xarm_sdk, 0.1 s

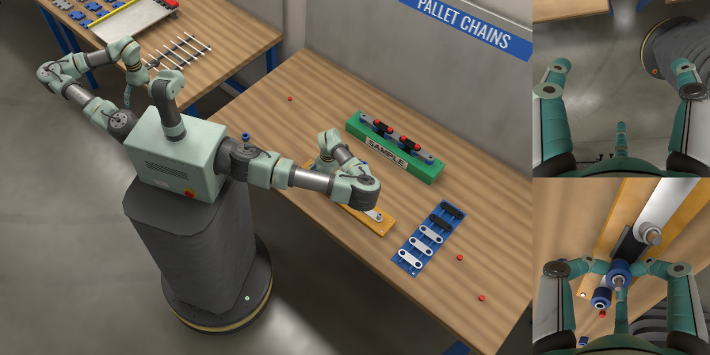R 283 -426 857, 2 0 -100, -91 40 -1, 27, tips 0 -25 132, 17 10 132, -17 10 132. L 331 360 1009, 0 0 -100, 0 -100 0, 142, tips 0 82 147, 71 -41 147, -71 -41 147. Base. Camera -678 -608 2294, 51 23 -83, 36 -93 -4
right.set_servo_cartesian([283.5, -425.6, 857.2, -179.2, 0.6, -113.8])
right.set_gripper_position(162)
right.move_thumb(0.0, -24.9, 132.0)
right.move_index(16.8, 10.4, 132.2)
right.move_middle(-16.9, 10.4, 132.2)
left.set_servo_cartesian([331.4, 360.2, 1009.2, 180.0, 0.1, 0.0])
left.set_gripper_position(850)
left.move_thumb(0.0, 82.0, 146.6)
left.move_index(71.1, -41.0, 146.5)
left.move_middle(-71.1, -41.0, 146.5)
base.move(0.0, 0.0, 0.0)

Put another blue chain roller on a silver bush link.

right.set_servo_cartesian([283.2, -425.6, 853.4, -179.2, 0.6, -113.8])
right.set_gripper_position(74)
right.move_thumb(0.0, -10.0, 123.1)
right.move_index(-3.1, -2.0, 117.0)
right.move_middle(4.5, 0.8, 116.2)
left.set_servo_cartesian([331.1, 360.3, 1009.3, 179.9, 0.1, 0.0])
